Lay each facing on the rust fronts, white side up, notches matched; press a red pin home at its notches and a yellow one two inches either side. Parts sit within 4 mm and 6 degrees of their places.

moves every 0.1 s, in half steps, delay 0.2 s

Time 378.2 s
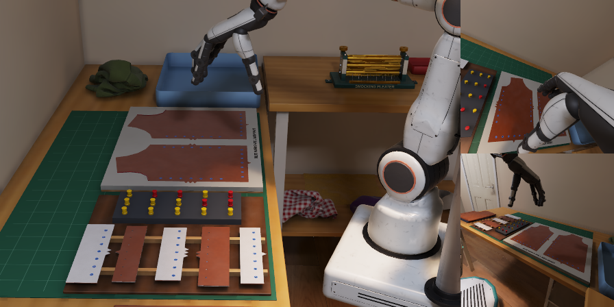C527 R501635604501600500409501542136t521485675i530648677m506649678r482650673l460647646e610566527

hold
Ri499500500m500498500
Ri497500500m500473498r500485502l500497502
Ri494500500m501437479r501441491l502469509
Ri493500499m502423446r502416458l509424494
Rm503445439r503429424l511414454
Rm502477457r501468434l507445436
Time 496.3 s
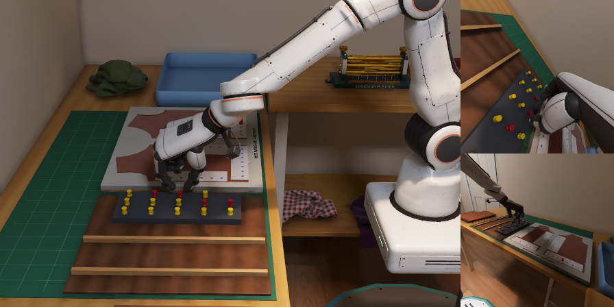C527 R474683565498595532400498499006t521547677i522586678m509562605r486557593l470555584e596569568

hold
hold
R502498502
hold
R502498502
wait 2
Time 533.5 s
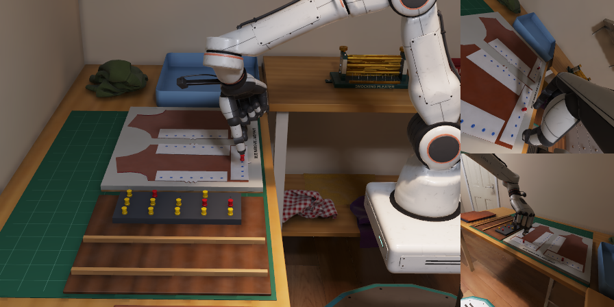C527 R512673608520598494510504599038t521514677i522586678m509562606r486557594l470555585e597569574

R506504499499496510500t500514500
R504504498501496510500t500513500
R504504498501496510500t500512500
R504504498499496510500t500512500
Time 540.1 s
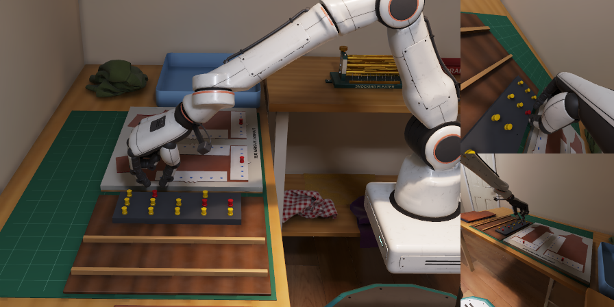C527 R459682565498595531400498499006t521547677i522586679m509562606r486557594l469555584e585574567

hold
hold
R502504502
R502510502
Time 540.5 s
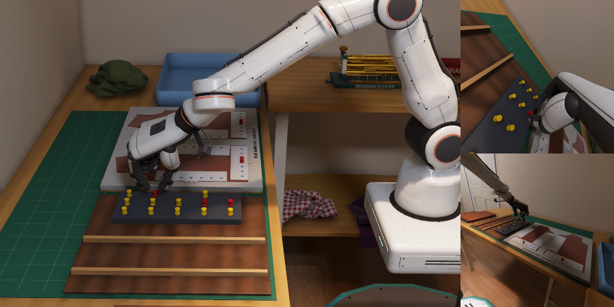C527 R459683565497595531400497499006t521547677i522586679m509562606r486557594l469555584e585574567

R502514502
R502512502
R502506500
hold
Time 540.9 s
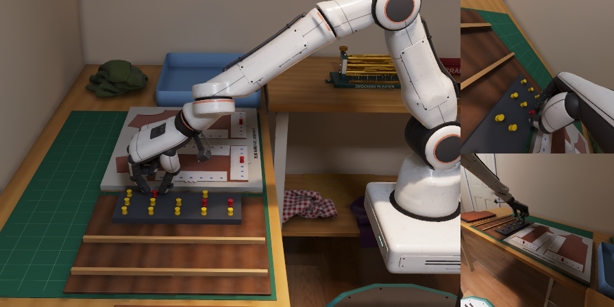C527 R459686565497595531400498499006t521547677i522586679m509562606r486557594l469555584e583575566

hold
hold
R500498502
R500498504502500500500
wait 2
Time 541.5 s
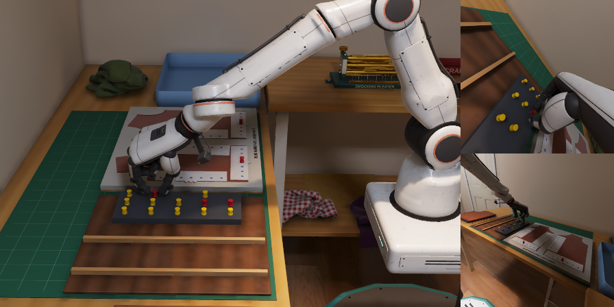C527 R459686565497595531400497499006t521547677i522586679m509562606r486557594l469555584e583575566

Rt500504500i501495500
Rt500506500i501493500
Rt500506500i501493500
Rt500506499i501493499
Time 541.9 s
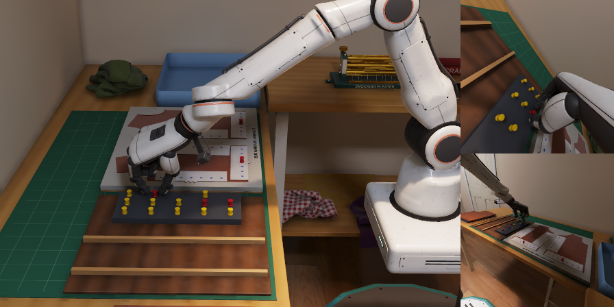C527 R459686565497595532400497499003t521549677i522584679m509562606r486557594l469555584e583575566

Ri501493498m500500499r500500499
Rt501513496i502486495m500500496r500500496l501501497
Rt502520493i503480492m500499495l501501496
Rt502521492i503480492m500500495r500500496
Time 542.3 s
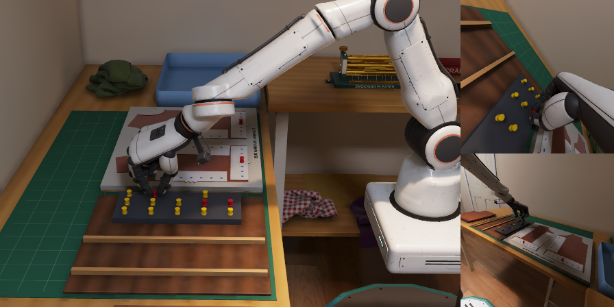C527 R459686565497595532400497499000t521551677i523580679m509562605r486557594l469555584e583575566

R502496502m500500495r500500496l501501496
R502484502m500500496r500500496
R502468504m500500496r500501496l501501497
R504454515m500500496r500501496l500501497
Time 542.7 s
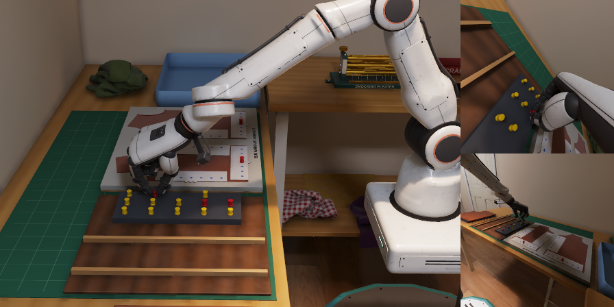C527 R459686565497595532400498499000t521552676i523579679m509562598r486557588l470557579e583575566

R509448529
R513454556m500500496r499501496l500501497
R518466581
R522480597m500501496r499501497l500501497
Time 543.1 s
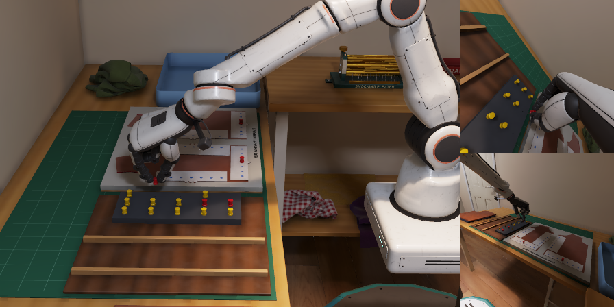C527 R460676570497595532400497499000t521552676i523579679m509562594r486558584l470558575e589572569

R522486599
R522492599m500501497r500502498
R522496599
R524498600
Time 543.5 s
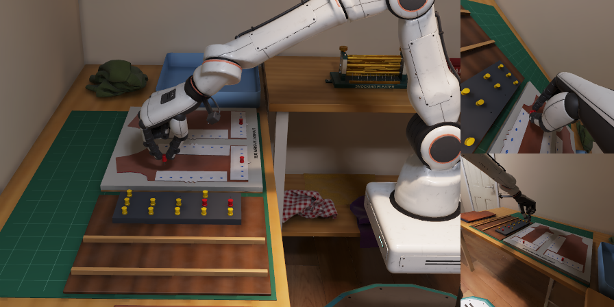C527 R464673590497595531400497499000t521552676i523579679m509563590r486559580l469559572e595570575

R522498597
R522498601
R522498599500500500500
R522500599
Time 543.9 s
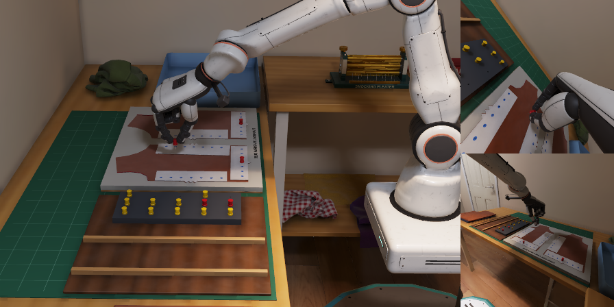C527 R469673612497595531400497499000t521552676i523579679m509564589r486560580l469559572e597569579

R522500599
R520506597
R521512593
R519520579
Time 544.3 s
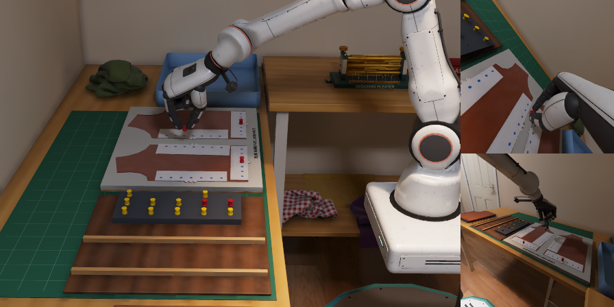C527 R474673634497595530400497499000t521552676i523579679m509564589r486560580l469559572e596570585

R513526558
R508530531
R505528509
R502516498
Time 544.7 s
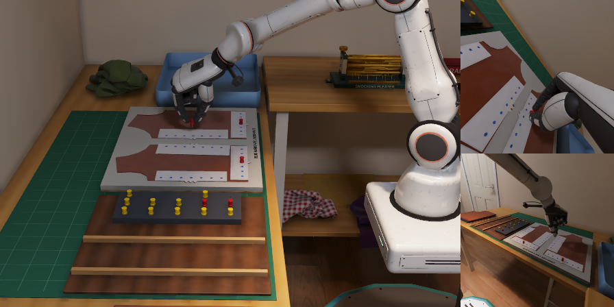C527 R477678649497595530400498499000t521552676i523579679m509564589r486560580l469559572e593572590

hold
R502498498
hold
hold
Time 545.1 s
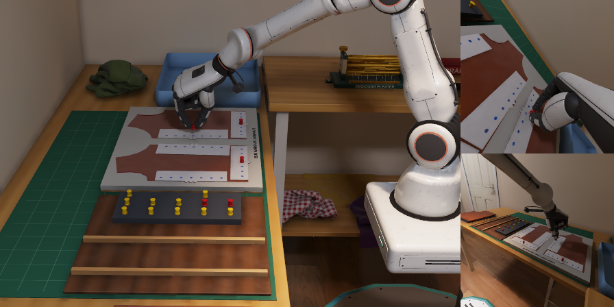C527 R477682649497595531400498499000t521552676i523579679m509564589r486560580l469559572e592572590

R500502500
R498506500
R500508500
R502504500
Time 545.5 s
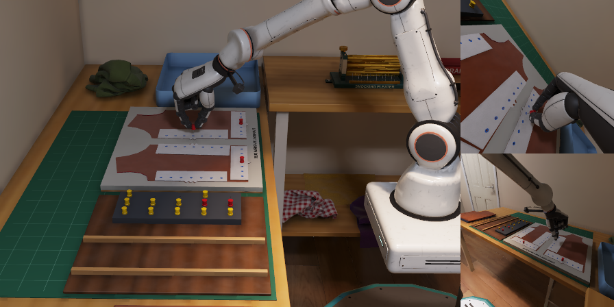C527 R477682649497595531400498499000t521552676i523579679m509564589r486560580l469559572e592573591

R502502500
R502502498
R502502498t503519493i504480492r499501500
R500502498
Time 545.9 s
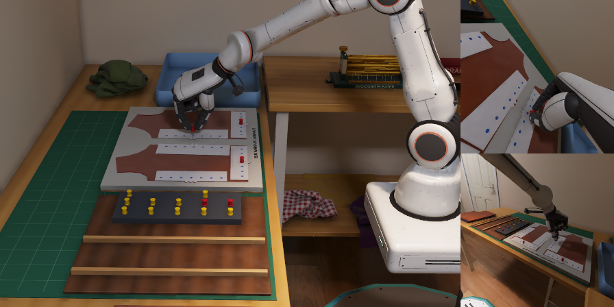C527 R477684650497595531400498499000t521552676i523579679m509564589r486560580l469559572e591573591

R500502500
R502502500
R502502500t501514495
R502504498r500501499
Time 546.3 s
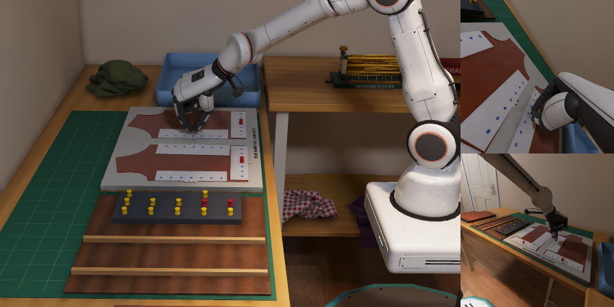C527 R477684650497595531400498499000t522557675i525573676m509564589r485561580l469559572e591573591

Rt499499502i498502502m500498517r501496514l501496513
R502500500
Rt500500501i499500501r500498512l501498510
Rt500502500
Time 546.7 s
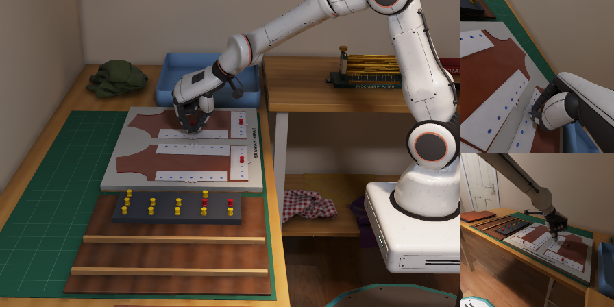C527 R477685649497595531400498499000t521556676i523575678m509561602r486557591l470555582e591573591

Rt501506498i501493498m500500499r500501499l500500499
R502488500t501504498i501496498r500500499l500500499
R502472500500502500500t501497500i500503500m499500500
R501462508496508500500t500492500i498511500r500500501l500500501
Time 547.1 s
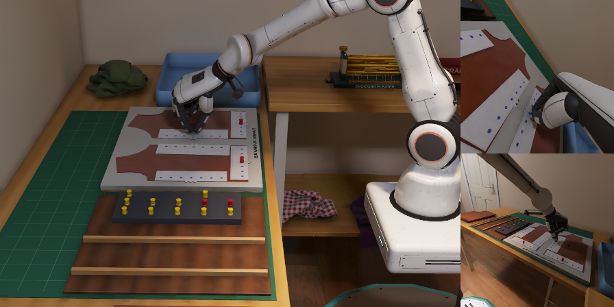C527 R477685650497595531400498499000t521557676i524574678m509562604r486557593l470555584e591573591

R502464518492516499500t500491501i498512501m500500501
R505474529490524501500i499509500
R504484533488530501500
R504492535486530500500
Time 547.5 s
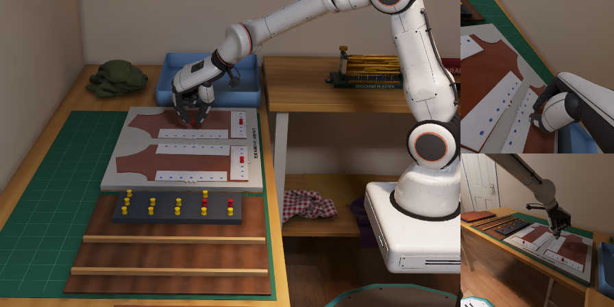C527 R477678653500597526401498511004t521548677i522585678m509562605r486557594l469555585e592573591

R504492537486532502500
R506490537488532503500
R506490535488532503500
R506492535487532505500
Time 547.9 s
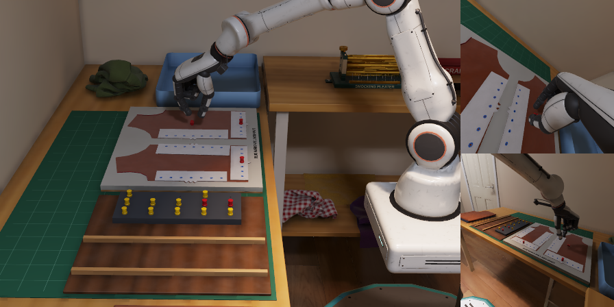C527 R478676660504599514406499534005t521547677i522586678m509562605r486557594l469555585e590574594

R506492535489530505500
R506492531491528505500
R505492527491524505500
R504494519494518503500
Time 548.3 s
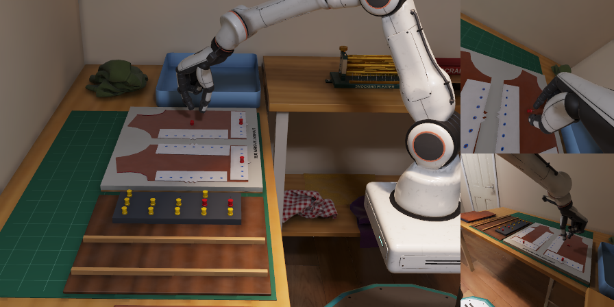C527 R479675668503600504417500556005t521547677i522586678m509562605r486557594l469555585e588575597

R502494514498512504500
R503496508500508502500
hold
R502498498500500500500
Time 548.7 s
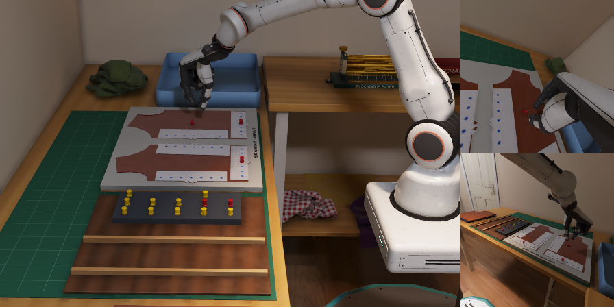C527 R479674671501600500423501564005t521547677i522586678m509562605r486557594l469555585e588576598

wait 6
R502498498
hold
hold
B502500500
B511500500
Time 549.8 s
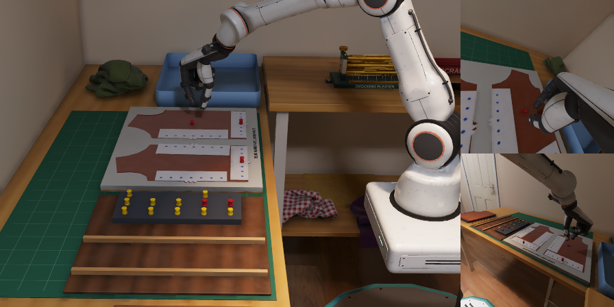C527 R479674671501600500423501564005t521547677i522586678m509562605r486557594l469555585e588576598

B526501499
B541501499
B551501499
B554501499
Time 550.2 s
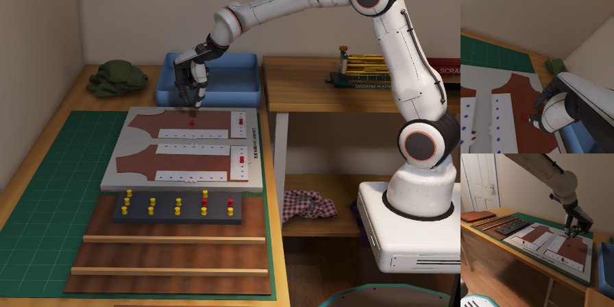C527 R470674671500600500424500564005t521547677i522586678m509562605r486557594l469555585e578576597

B552501499
B545501499
B533501500
B516500500
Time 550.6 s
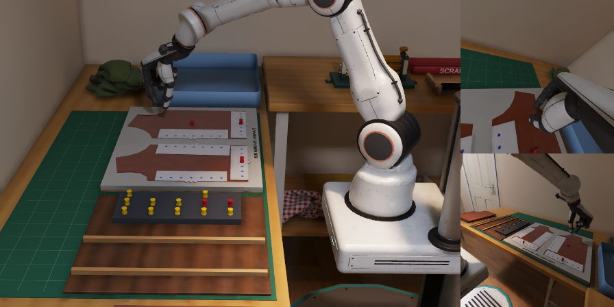C527 R446675671501600500424501565005t521547677i522586678m509562605r486557594l469555585e555576597

hold
hold
hold
hold
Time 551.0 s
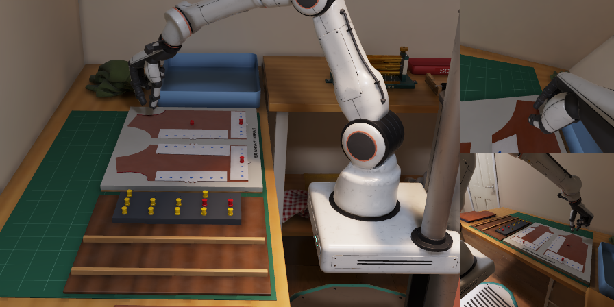C527 R443674671501600500424501565005t521547677i522586678m509562605r486557594l469555585e551576597

hold
hold
hold
Rt500499500
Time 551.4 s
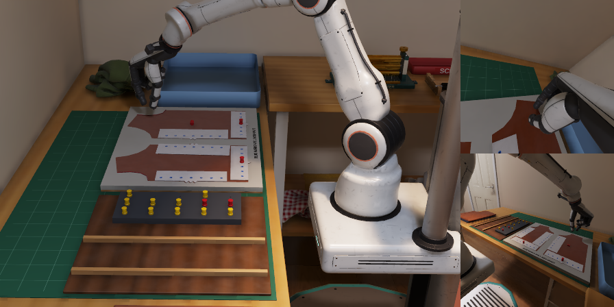C527 R443674671501600500424501565005t521547677i522586678m509562605r486557594l469555585e551576597

Rt500492502i499511503
Rt499472504i498532504
Rt500452501i498548501
Rt501449497i500548496
Rt501464494i501531494
Rt500482496
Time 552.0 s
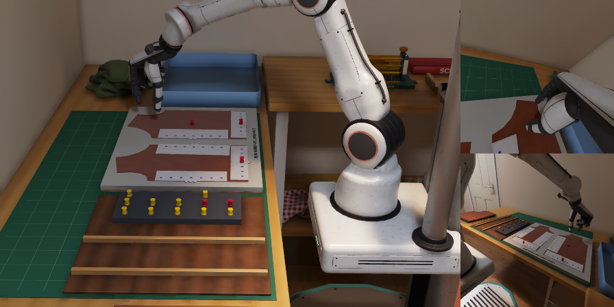C527 R443674671501600500424501565062t521511680i520627681m509562605r486557594l469555585e551576597

hold
hold
hold
R504496498500506500500t500503501i500496501
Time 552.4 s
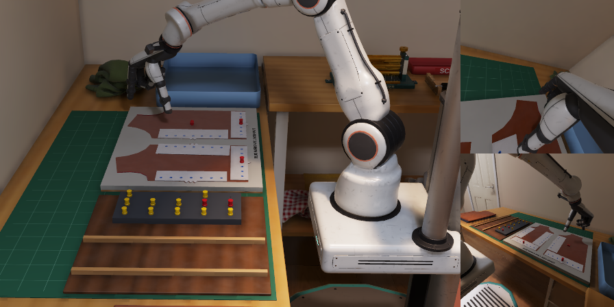C527 R443674671501600500424501565098t521484675i521646677m509562605r486557594l469555585e551576597

R506496499500512500500t500509502i500491501
R508494499500518500500t500511501i500489500
R512494497500522500500t500511501i500493499
R516494498502528500500t500510500
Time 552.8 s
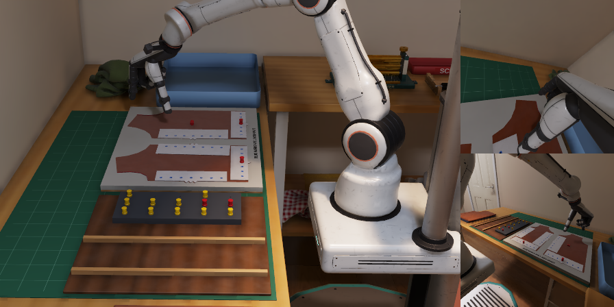C527 R444674671501600499428501569087t521490677i522635680m509562605r486557594l469555585e551576596

R518496498502534500500t500511500i500495499
R518498498500536498500t500510500i500490500
R518498498500536498500t500510500i500489500
R518498498500536498500t500510500i500489500
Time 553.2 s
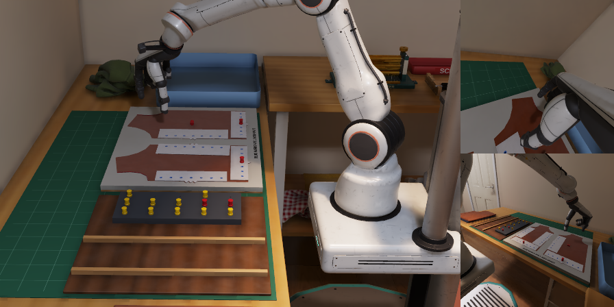C527 R447673671500600500446500584069t521504677i522628678m509562605r486557594l469555585e552575594

R518498498500536498500t500510500i500489497
R518498498500534498500t500509499i500489490
R518498498500534498500t500508495i501488481
R518498498500536498500t500509488i502489482
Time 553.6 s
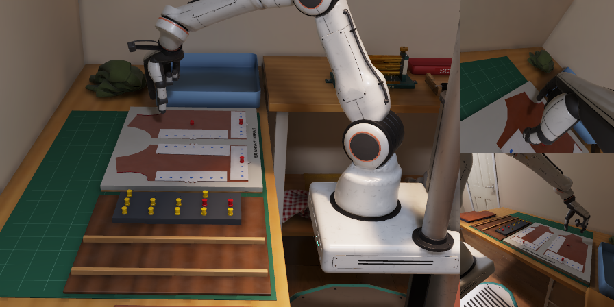C527 R451673671500600500471500596050t521516677i522612676m509562605r486557594l469555585e550575593

R518498498500536498500t501509483i502490489
R518498498500536498500t500505489i501490496
R518500498500536498500t501504490i501494499
R518500498500536498500t502508494i501495500
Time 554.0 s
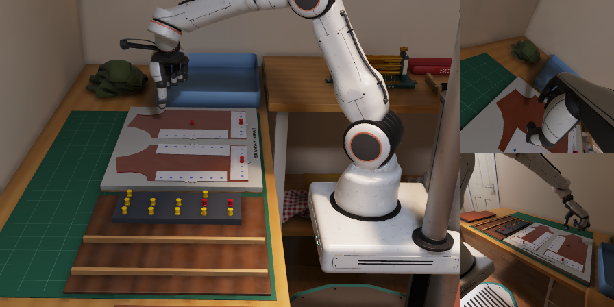C527 R454673671500600500498500600030t522528663i524597657m509562605r486557594l469555585e547576592

R518500498500536498500t502511495i501495500
R518498498500536498500t501510498i500496500
R518500498498534498500t501507499
R518502498498534498500t501502500
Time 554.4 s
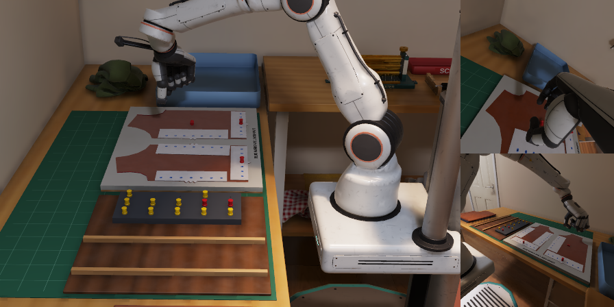C527 R458673671500600501525499597017t524538655i525590656m509561605r486557594l469555585e543579593

R520504498498536498500t500501500
R518502498500536498500t500502500
R518504498500536500500t500501499i501498499
R518506498498536500500t500505498i501493498m500500497r500500497l501501497
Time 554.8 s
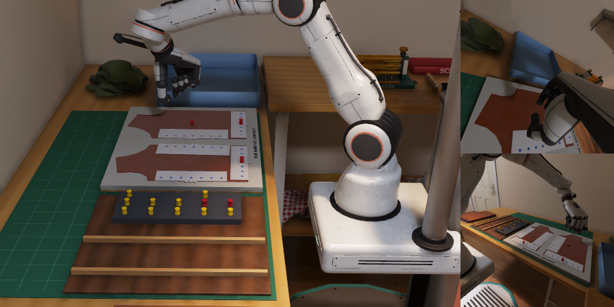C527 R462673671500600501551499586012t525542655i525589656m509561605r486557594l469555585e539582595

R518506500498536498500t500501500i500499500m500501500r499500500l501500500
R518506500498536498500t500505499i500496499m500500498r500500498l501500498
R516506498498534500500t500499501i499503501m500500502r500500502l500499502
R516508498500534500500l500500501
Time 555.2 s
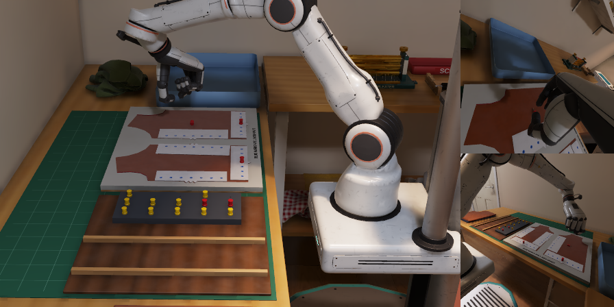C527 R466674670500600501573499569007t525545654i525586656m509562604r486557593l470556584e534586599

R516508498500536498500
R514510500498536498500
R514510500498534500500
R516512500498534500500
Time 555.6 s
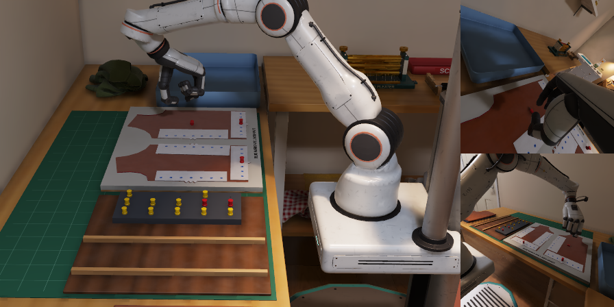C527 R469676670501600501588499547008t524545654i525588656m509561605r486557594l470555585e530591603

R514512500500536500500
R510514499500536500500
R510514499498534500500
R510516499498528500500
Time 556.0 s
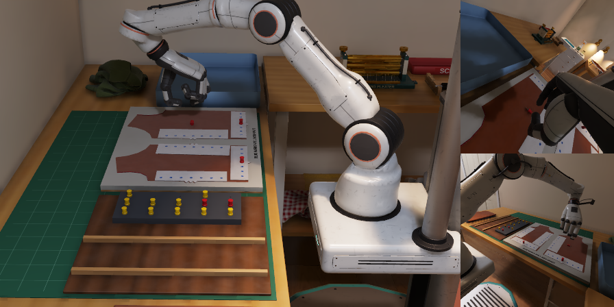C527 R471679670501600501598499521009t524545654i525588656m509561605r486557594l470555585e527597607

R510520499500520500500
R508526499500510500500
R506528499
R502516498
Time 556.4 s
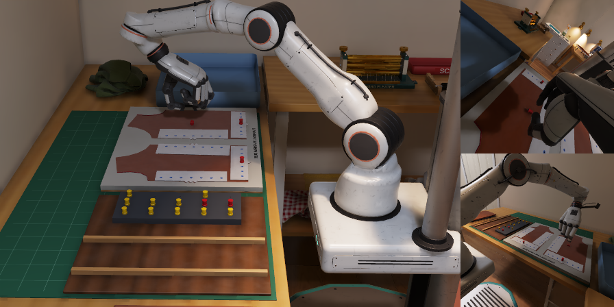C527 R473683670501600500600499502009t524545654i525588656m509562605r486557594l470555585e525601610

hold
hold
hold
hold
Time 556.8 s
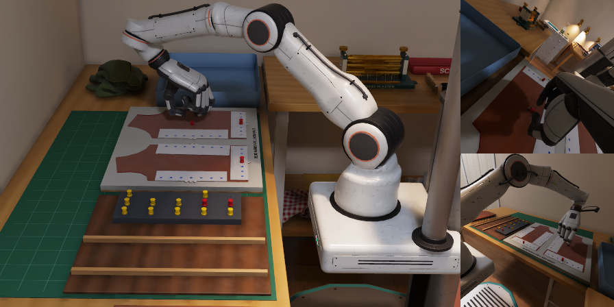C527 R473687670501600500600499501009t524545654i525588656m509562605r486557594l470555585e525601611

R504502498
R508506499500498500500
R508508499
R508506499500498502500
R508508499
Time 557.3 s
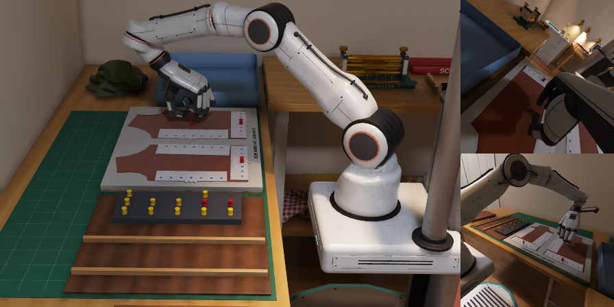C527 R474688670501600500600499502009t524545654i525588656m509562605r486557594l470555585e526600610

R506508499500498500500
R502510498
R500510498
R502508498
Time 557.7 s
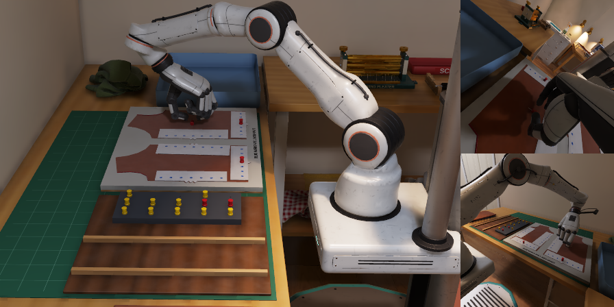C527 R475690670501600499600499504009t524545654i525588656m509562605r486557594l470555585e526600610

R502508498
R502508500
R502508500
R502506498
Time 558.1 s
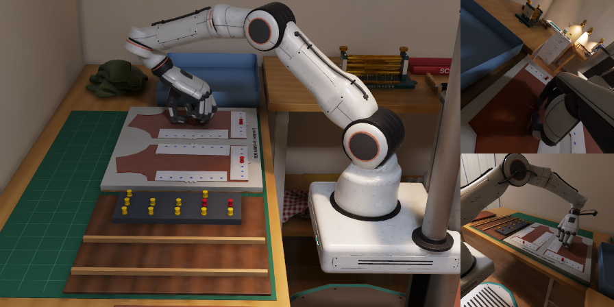C527 R475693670501600499600499504009t524545654i525588656m509562605r486557594l470555585e526601611

R500506498
R500496498i500501501
hold
R502498500i500501501
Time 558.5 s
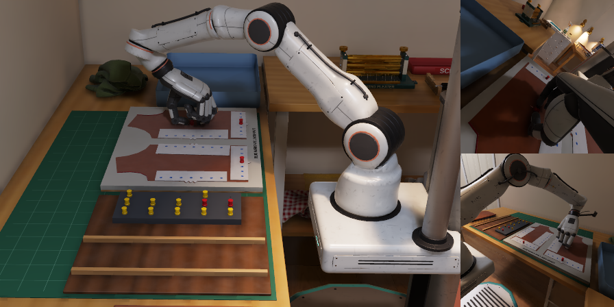C527 R475693670501600500600499504009t524545654i525588656m509561605r486557594l470555585e526601611

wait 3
R502500498t500505500i500496500
R502502498
R500502498i500496500
R500502498t500503500i501496501
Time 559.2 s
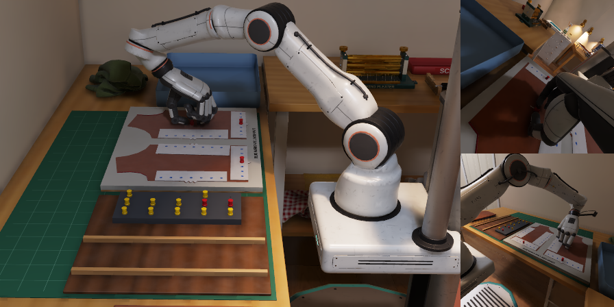C527 R475693670501600500600499504006t525547654i525587656m509561605r486557594l470555585e526601611

Ri500496501
Rt500503500i500496501
Rt500503500i500496501
Rt500504500i501496501
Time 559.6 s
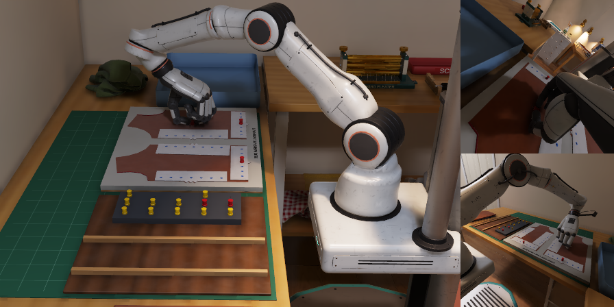C527 R475693670501600500600499504000t525551655i526582656m509561605r486557594l470555585e526601611

Rt500500499i500499500
R500500498t500502498i500498498m500500496r500500496l500501497
R500496500m500499495l501500496
R500490500t501504499i501497499r500500496l501501496
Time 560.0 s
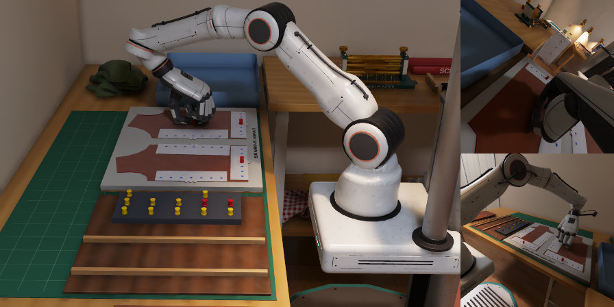C527 R475693670501600500600499504000t524552655i526581657m509561605r486557594l470556585e526601611

R502482498m500500495r500500496l501501496
R502478498m500500495r500500496
R502476498i500496499r500501496l500501497
R500474498m500500496r500501496l500501497
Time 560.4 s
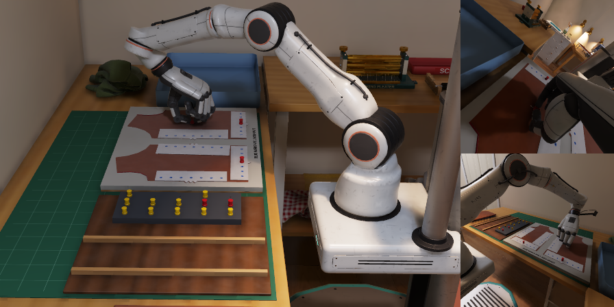C527 R475691670501600500600499504000t525553654i526580656m509561598r486557588l470557579e526600610

R500472498m500501497r500501496l500501497
R502472498
R502474498t500504498i501496498m500502498r499502498l500501498
R502482500
